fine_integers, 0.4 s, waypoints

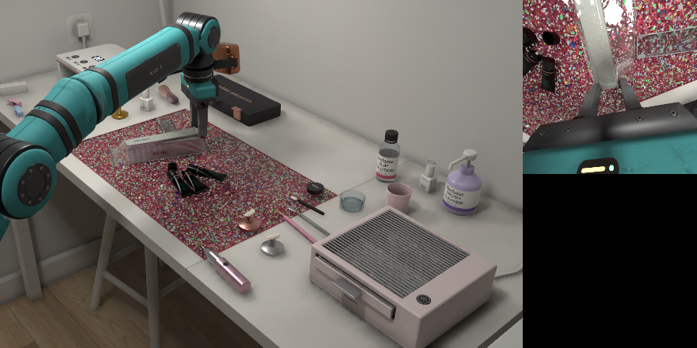R 1046 372 56, -1 0 -100, 28 96 0, 36. Camera 256 -743 722, 57 65 -50, 76 -65 2
104626,37247,5577,-4450,-31021,13,3646

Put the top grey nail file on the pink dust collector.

104038,37377,6012,-4930,-34145,793,3646
